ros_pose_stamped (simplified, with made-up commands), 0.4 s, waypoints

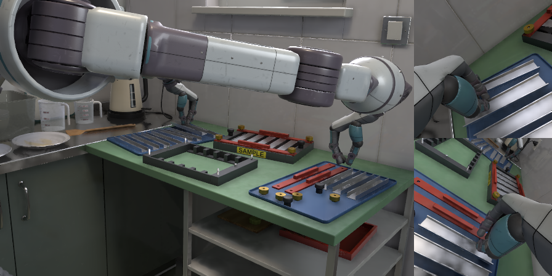R 896 -350 63, 0 -6 -100, 1 100 -6, 7, tips 21 44 153, 30 72 155, 6 72 155. L 894 370 49, -6 0 -100, -100 4 6, 0, tips 22 -48 153, 30 -66 154, 6 -67 154. Base. Camera -315 -945 477, 69 67 -27, 71 -71 2
right_pose: {position: {x: 0.8958, y: -0.3500, z: 0.0634}, orientation: {x: 0.006, y: 1.000, z: -0.030, w: 0.001}}
right_gripper: {position: 0.0069}
right_thumb: {thumb_x: 0.0212, thumb_y: 0.0443, thumb_z: 0.1528}
right_index: {index_x: 0.0297, index_y: 0.0715, index_z: 0.1546}
right_middle: {middle_x: 0.0059, middle_y: 0.0718, middle_z: 0.1547}
left_pose: {position: {x: 0.8942, y: 0.3696, z: 0.0487}, orientation: {x: 0.694, y: -0.719, z: -0.019, w: 0.023}}
left_gripper: {position: 0.0000}
left_thumb: {thumb_x: 0.0215, thumb_y: -0.0482, thumb_z: 0.1531}
left_index: {index_x: 0.0299, index_y: -0.0655, index_z: 0.1545}
left_middle: {middle_x: 0.0058, middle_y: -0.0665, middle_z: 0.1544}
base: {forward: 0.0000, left: 0.0000, turn_left: 0.000}

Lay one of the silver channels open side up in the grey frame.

right_pose: {position: {x: 0.8950, y: -0.3504, z: 0.0646}, orientation: {x: 0.010, y: 1.000, z: -0.030, w: -0.002}}
right_gripper: {position: 0.0073}
right_thumb: {thumb_x: 0.0209, thumb_y: 0.0433, thumb_z: 0.1533}
right_index: {index_x: 0.0297, index_y: 0.0718, index_z: 0.1551}
right_middle: {middle_x: 0.0060, middle_y: 0.0713, middle_z: 0.1546}
left_pose: {position: {x: 0.8708, y: 0.3453, z: 0.1090}, orientation: {x: 0.640, y: -0.768, z: -0.009, w: 0.018}}
left_thumb: {thumb_x: 0.0235, thumb_y: -0.0646, thumb_z: 0.1464}
left_index: {index_x: 0.0289, index_y: -0.0551, index_z: 0.1499}
left_middle: {middle_x: 0.0066, middle_y: -0.0604, middle_z: 0.1513}
base: {forward: -0.0001, left: 0.0000, turn_left: 0.000}
